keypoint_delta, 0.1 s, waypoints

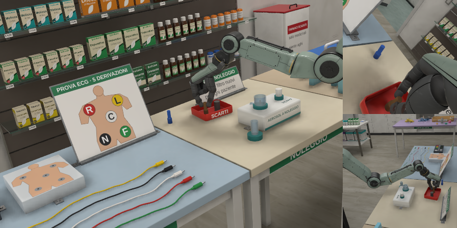R 64 538 1437, 0 100 0, -88 0 47, 2, tips 19 41 149, 22 71 151, 8 54 76, -14 52 68. Base. Camera 1452, -5 37 93, 99 12 0

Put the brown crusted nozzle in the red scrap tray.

R500501500496500502504500498t500501500i500500500m500500501r500500500 B500500500
